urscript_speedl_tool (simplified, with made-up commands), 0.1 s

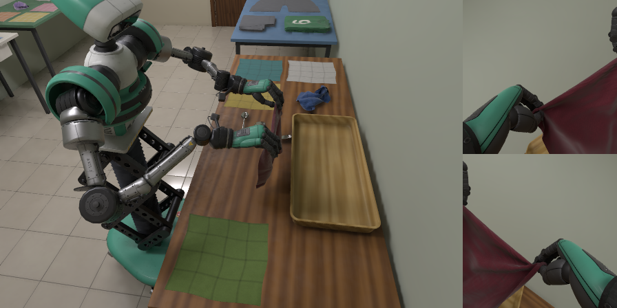R 107 620 722, 69 73 -1, 73 -69 -1, 0, tips 15 55 118, 24 53 125, 4 55 125, -12 49 122, -27 51 109. L 144 621 957, 66 73 -20, -69 69 21, 0, tips 15 -50 120, 23 -57 126, 4 -56 126, -12 -48 121, -28 -50 109. Base. Camera 1680, -2 66 75, 100 3 0

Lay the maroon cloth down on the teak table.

right: speedl(in_tool([0.009, -0.068, 0.030, 0.09, 0.00, 0.00]), a=5)
right: rq_move(255)
right: set_thumb([0.000, 0.000, 0.000])
right: set_index([0.000, 0.000, 0.000])
right: set_middle([0.000, 0.000, 0.000])
right: set_ring([0.000, 0.000, 0.000])
right: set_little([0.000, 0.000, 0.000])
left: speedl(in_tool([0.004, 0.068, 0.028, -0.05, -0.02, 0.02]), a=5)
left: rq_move(255)
left: set_thumb([0.000, 0.000, 0.000])
left: set_index([0.000, 0.000, 0.000])
left: set_middle([0.000, 0.000, 0.000])
left: set_ring([0.000, 0.000, 0.000])
left: set_little([0.000, 0.000, 0.000])
set_base([0.000, 0.000, 0.00])
